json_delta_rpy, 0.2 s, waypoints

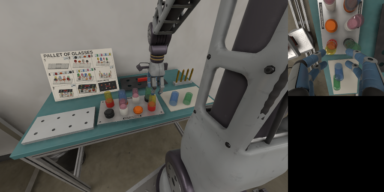R 662 -131 146, 1 1 -100, 95 -32 0, 50, tips 18 -33 146, 18 33 147, -18 33 147, -18 -33 146. Base. Camera 300 146 467, 66 -39 -64, -51 -86 0

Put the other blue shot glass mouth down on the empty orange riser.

{"arm": {"position": {"x": -11.9, "y": -53.5, "z": -6.0}, "rotation": {"roll": -0.5, "pitch": 0.2, "yaw": 0.0}, "thumb": {"thumb_x": 0.4, "thumb_y": -0.4, "thumb_z": 0.2}, "index": {"index_x": 0.0, "index_y": 0.4, "index_z": 0.1}, "middle": {"middle_x": 0.0, "middle_y": 0.5, "middle_z": 0.1}, "ring": {"ring_x": 0.0, "ring_y": -0.4, "ring_z": 0.1}}}
